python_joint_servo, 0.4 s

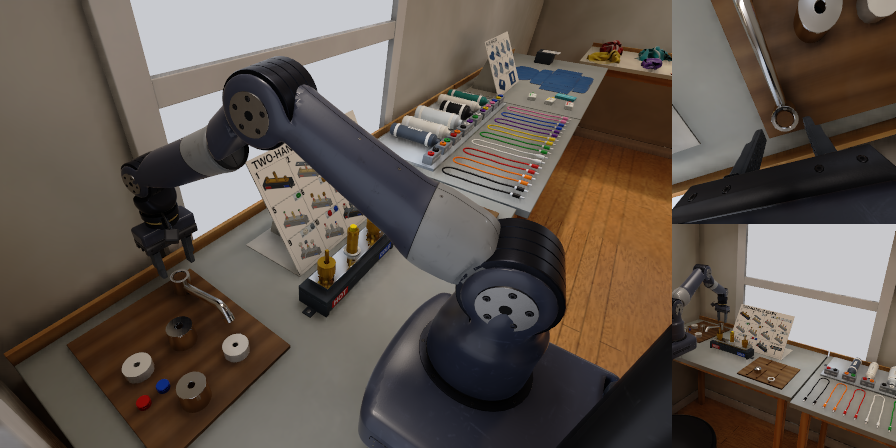R joints -10 70 48 0 62 13, 667 110 84, 0 0 -100, 6 100 0, 55. Torso joints 584. Base. Camera 56 388 655, 45 -65 -61, -81 -59 3
arm.servo_j([-0.178, 1.224, 0.830, 0.004, 1.086, 0.233])
arm.gripper.move(0.055)
torso.move(0.584)
base.move(0.000, 0.000, 0.000)

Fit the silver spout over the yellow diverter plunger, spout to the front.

arm.servo_j([-0.181, 1.229, 0.842, 0.003, 1.070, 0.228])
